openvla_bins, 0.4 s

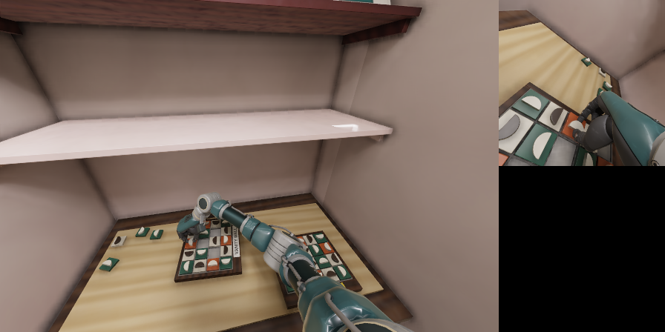R -255 319 715, 0 87 49, -100 4 -7, 6, tips 15 31 124, 16 59 125, 6 45 63, -10 43 56, -22 42 51. Base. Camera 692, 0 -87 -49

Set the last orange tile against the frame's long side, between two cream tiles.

128 132 130 128 130 129 0 128 128 128 128 128 128 128 128 128 128 128 128 128 128 128 128 128 128
